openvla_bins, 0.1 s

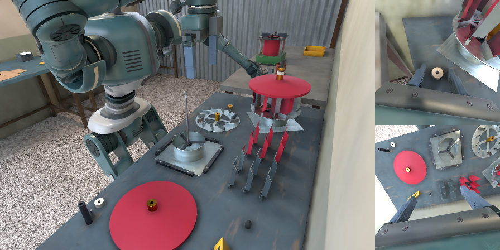R 40 -150 565, 6 85 52, 51 -48 72, 110. L 451 -129 1191, 42 87 -24, -87 31 -39, 52. Base. Camera 561, -6 -85 -52

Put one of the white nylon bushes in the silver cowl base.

128 128 128 128 128 128 255 128 128 128 128 128 128 121 128 128 128
